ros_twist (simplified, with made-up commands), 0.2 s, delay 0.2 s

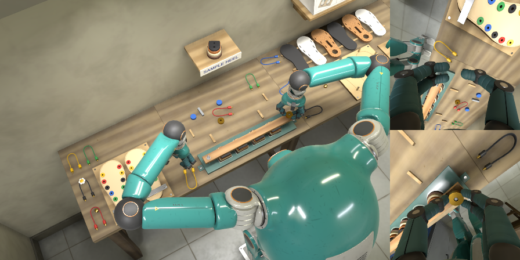R 363 -186 91, 0 0 -100, -63 -78 0, 20, tips 0 -19 146, 12 19 147, -12 19 146. L 373 302 143, 0 0 -100, 92 38 0, 19, tips 0 19 129, 12 -17 131, -12 -17 131. Base. Camera -198 455 1475, 44 -17 -88, -46 -88 -6

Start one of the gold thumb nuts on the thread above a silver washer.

right_twist: {linear: {x: 0.000, y: 0.000, z: 0.000}, angular: {x: 0.00, y: 0.00, z: 0.00}}
right_gripper: {position: 0.005}
right_thumb: {thumb_x: 0.000, thumb_y: 0.000, thumb_z: 0.000}
right_index: {index_x: 0.000, index_y: 0.000, index_z: 0.000}
right_middle: {middle_x: 0.000, middle_y: 0.000, middle_z: 0.000}
left_twist: {linear: {x: 0.000, y: 0.000, z: 0.000}, angular: {x: 0.00, y: 0.00, z: 0.00}}
left_gripper: {position: 0.105}
left_thumb: {thumb_x: 0.000, thumb_y: 0.159, thumb_z: 0.032}
left_index: {index_x: 0.000, index_y: -0.172, index_z: 0.032}
left_middle: {middle_x: 0.000, middle_y: -0.173, middle_z: 0.032}
cmd_vel: {linear: {x: 0.000, y: 0.000}, angular: {z: 0.00}}
